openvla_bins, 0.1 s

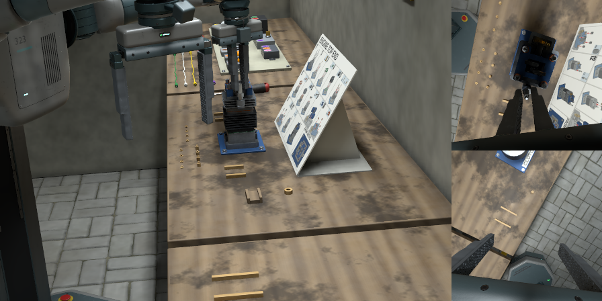R -95 -45 1203, 6 93 36, -91 20 -36, 128. L 37 -175 1954, 6 93 36, 87 -23 44, 17. Base. Camera 734, -6 -93 -36

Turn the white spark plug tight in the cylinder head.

128 128 128 128 128 128 255 128 128 128 126 102 118 35 128 128 128
